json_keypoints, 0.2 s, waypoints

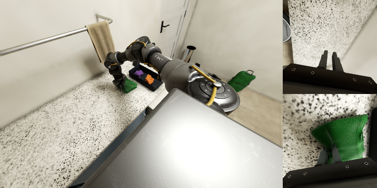R 605 -367 278, 0 -14 -99, 1 -99 14, 15. L 457 295 517, 47 -17 -87, 88 11 46, 16. Base. Head -48 52. Camera 100 -55 907, 41 -46 -79, -74 -67 0
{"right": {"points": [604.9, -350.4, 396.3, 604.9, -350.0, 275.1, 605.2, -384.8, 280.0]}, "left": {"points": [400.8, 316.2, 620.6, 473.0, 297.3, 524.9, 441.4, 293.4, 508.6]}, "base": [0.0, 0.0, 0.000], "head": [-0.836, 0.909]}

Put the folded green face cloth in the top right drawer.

{"right": {"points": [602.6, -356.6, 416.2, 602.7, -358.9, 295.3, 602.9, -388.3, 299.5]}, "left": {"points": [401.0, 315.7, 620.9, 473.1, 296.8, 525.2, 441.5, 292.9, 508.8]}, "base": [0.1, 0.0, 0.000], "head": [-0.833, 0.909]}
